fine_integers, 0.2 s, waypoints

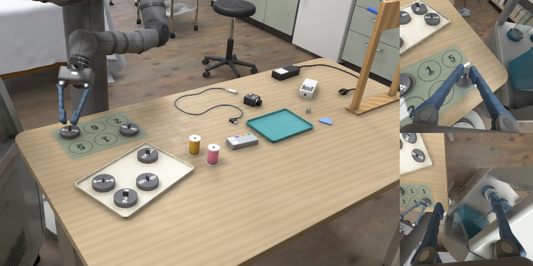R 441 -615 278, 0 0 -100, 0 -100 0, 124. L 360 -319 56, 44 -57 -69, -79 -61 0, 14. Camera 1366 -908 739, -54 65 -53, 74 67 7
44105,-61487,27834,-31415,-2,2,12400,36041,-31872,5598,23454,-11491,10005,1400

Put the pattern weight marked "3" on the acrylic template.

44105,-61484,27840,-31416,-2,1,12400,35306,-30652,10647,23453,-11492,9992,5400
